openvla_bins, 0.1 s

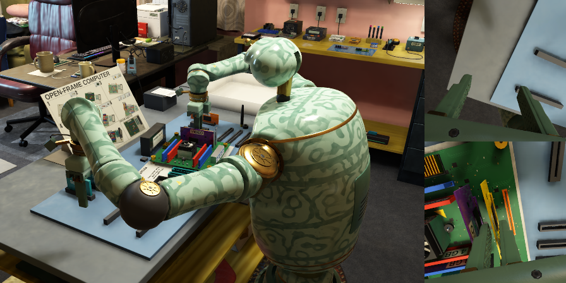R -53 -45 1645, -2 89 45, 32 -42 85, 12. L -296 130 1074, -2 90 44, 32 -41 85, 63. Base. Camera 1595, 2 -90 -44

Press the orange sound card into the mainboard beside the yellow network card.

128 119 124 128 128 128 29 128 128 128 128 128 128 147 128 128 128
